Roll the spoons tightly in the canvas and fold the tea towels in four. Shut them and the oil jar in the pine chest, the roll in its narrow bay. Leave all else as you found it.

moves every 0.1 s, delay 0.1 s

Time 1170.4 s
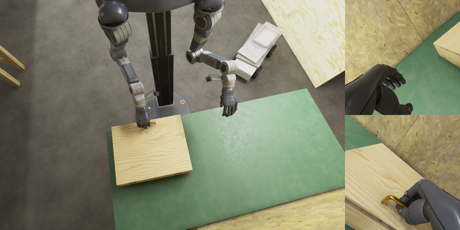C567 R465764342504598483522482404000t514545623i521550625m503547623r488543620l471553610e418722443 L572736354502598482488518598046t514483625i521423626m504422625r487422622l472420609e536730445

hold
hold
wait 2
R500498498500502499500
R500499498
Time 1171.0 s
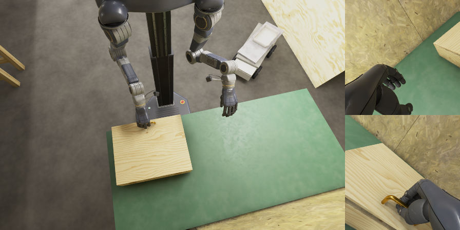C567 R465764342504598483522483404000t514545623i521550625m503547623r488543620l471553610e418722443 L572736354502598482488518598046t514483625i521423626m504422625r487422622l472420609e536730445

hold
R500500499
hold
R500500499
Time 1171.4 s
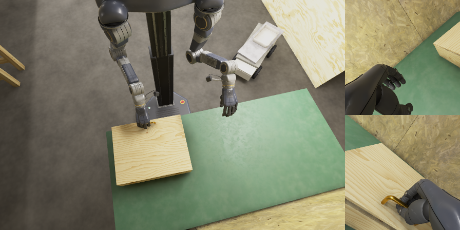C567 R465764342504598483521482404000t514545623i521550625m503547623r488543620l471553610e418722444 L572736354502598482488518598046t514483625i521423626m504422625r487422622l472420609e536730445

R500500500500501500500
R500501500
R500501500
R500501500
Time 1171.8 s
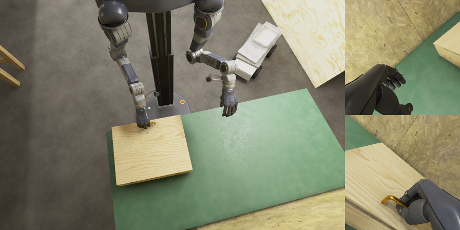C567 R465765342504598483521482404000t514545623i521550625m503547623r488543620l471553610e418722444 L572736354502598482488518598046t514483625i521423626m504422625r487422622l472420609e536730445

R500502500
R500502500
R501501500
R501501499
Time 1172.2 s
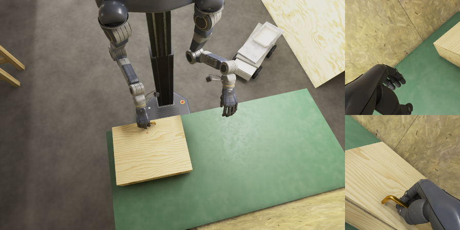C567 R464766342504598483521482404000t514545623i521550625m503547623r488543620l471553610e418722444 L572736354502598482488518598046t514483625i521423626m504422625r487422622l472420609e536730445

R500502499
R500501500
R501501499
R501502499
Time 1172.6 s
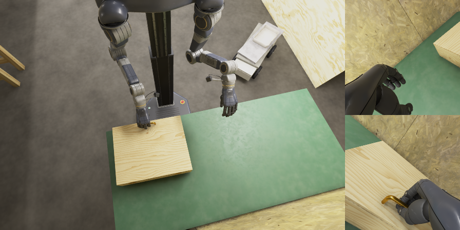C567 R464768342504598483521482404000t514545623i521550625m503547623r488543620l471553610e418722444 L572736354502598482488518598046t514483625i521423626m504422625r487422622l472420609e536730445

R500501499
hold
hold
R500499500500500500500
hold
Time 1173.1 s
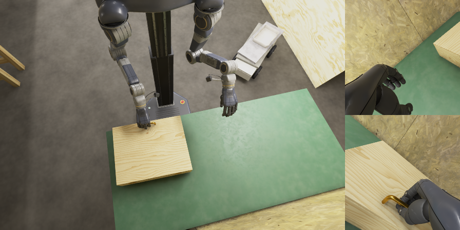C567 R465768342504598483521482404000t513545622i521550625m503547623r488543620l471553610e418722444 L572736354502598482488518598046t514483625i521423626m504422625r487422622l472420609e536730445

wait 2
R500500500t506528485
Rt505519490i499490495m501500499r499505501l500501500
Rt503498499i500507500m500511501r499515502l499511501
Rt501481502i501518501m499516502r498523502l500516500
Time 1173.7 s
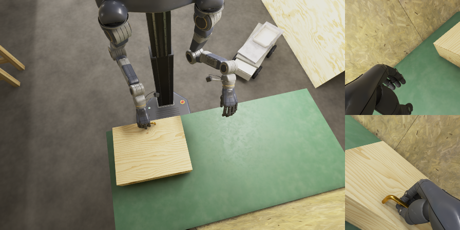C567 R464768342505598482521482404000t513545622i521550625m503548623r488544620l471553610e417722445 L572736354502598482488518598046t514483625i521423626m504422625r487422622l472420609e536730445

Rt500477502i501519501m499518502r499521501l501516499
Rt500480502i500514501m500514502r501513500
Rt500486501
Rt500489501m501503500
